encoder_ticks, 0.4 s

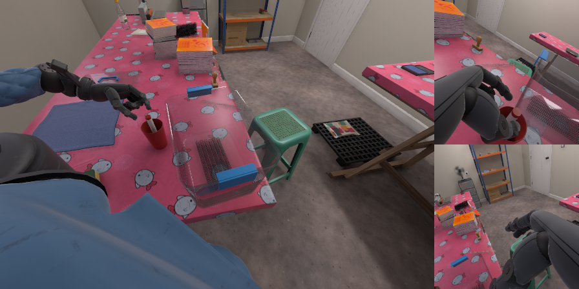R joints 116 30 -44 118 -95 89 -76, 430 -11 478, -3 73 -68, 100 6 2, 96, tips 17 -13 122, 29 106 124, 6 107 125, -18 107 121. L joints 96 120 -97 109 149 -53 -10, 358 471 151, 2 -82 -58, -99 -10 10, 22, tips 16 -20 123, 26 -73 125, 6 -44 74, -13 -40 66. Torso joints 215. Camera 179 45 469, 51 36 -78, 57 -82 0
3363,2389,1550,3388,968,3062,1185,96,17,-13,122,29,106,124,6,107,125,-18,107,121,3142,3411,947,3293,3740,1441,1933,22,16,-20,123,26,-73,125,6,-44,74,-13,-40,66,215

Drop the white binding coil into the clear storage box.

3363,2389,1550,3388,968,3062,1185,96,17,-13,122,29,106,124,6,107,125,-18,107,121,3132,3407,1053,3221,3745,1335,1985,40,16,-7,123,27,-85,125,6,-44,74,-13,-40,67,215
